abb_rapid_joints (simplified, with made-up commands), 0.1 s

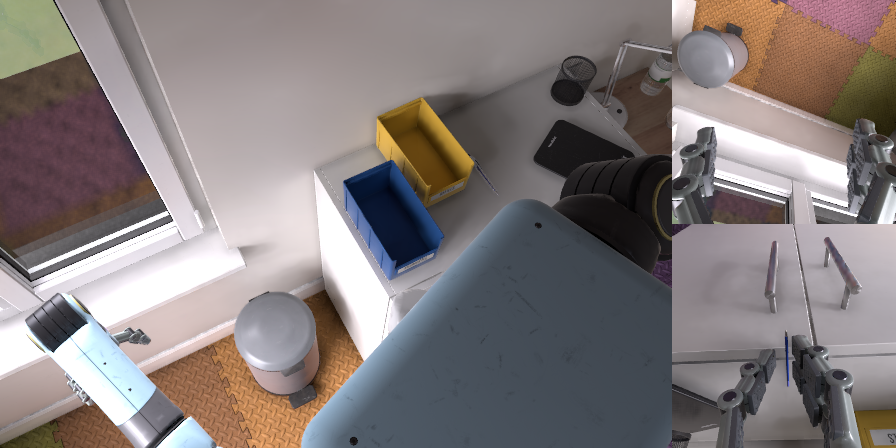R joints -51 52 83 39 -15 31, 111 -598 17, 33 -14 -93, 37 93 -1, 16. L joints 24 0 80 0 -104 0, 501 241 171, 0 0 -100, 0 100 0, 104. Torso joints 589. Camera 33 167 1171, 33 -34 -88, -74 -68 -2
T_ROB_R: MoveAbsJ [-51.4,51.9,83.3,39.1,-14.7,31.3], v10, fine, tool0;
T_ROB_R: g_MoveTo 16.0;
T_ROB_L: MoveAbsJ [23.9,0.0,80.4,0.0,-103.9,0.0], v10, fine, tool0;
T_ROB_L: g_MoveTo 104.0;
Set_torso [589.0];

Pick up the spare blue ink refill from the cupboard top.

T_ROB_R: MoveAbsJ [-51.2,51.1,83.1,38.5,-14.7,31.0], v40, fine, tool0;
